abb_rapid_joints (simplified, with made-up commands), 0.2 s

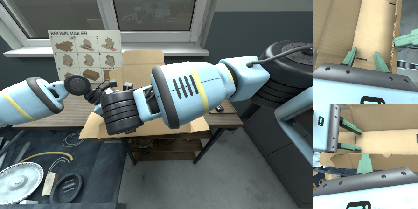R joints 139 2 -99 107 64 -78 94, 485 103 820, 53 18 -83, 29 -96 -2, 0. L joints 114 49 -79 100 105 -63 -42, 551 145 778, 4 -60 -80, -100 -5 -1, 52. Torso joints 246. Base. Head 0 45. Camera 241 0 1148, 71 0 -71, 0 -100 0
T_ROB_R: MoveAbsJ [138.6,2.1,-98.7,107.5,64.3,-78.0,94.3], v10, fine, tool0;
T_ROB_R: g_MoveTo 0.0;
T_ROB_L: MoveAbsJ [113.7,49.4,-79.1,100.5,105.5,-63.5,-42.0], v10, fine, tool0;
T_ROB_L: g_MoveTo 51.7;
Set_torso [245.9];
Set_base [0.0,0.0,0.0];
Set_head [0.0,45.0];

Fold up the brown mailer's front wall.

T_ROB_R: MoveAbsJ [140.2,7.9,-96.7,118.7,59.8,-78.1,98.9], v300, fine, tool0;
T_ROB_L: MoveAbsJ [113.0,49.0,-80.4,100.6,103.3,-62.8,-41.5], v60, fine, tool0;
